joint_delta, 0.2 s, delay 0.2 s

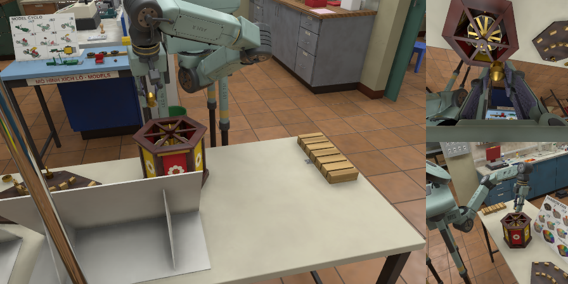R joints -31 119 68 90 38 112 -86, 565 -187 308, -34 -5 -94, 14 -99 0, 28. Torso joints 601. Base. Camera 1348 -186 644, -82 18 -54, 23 97 -3

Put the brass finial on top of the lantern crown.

R388481484577496435377495 B500500500
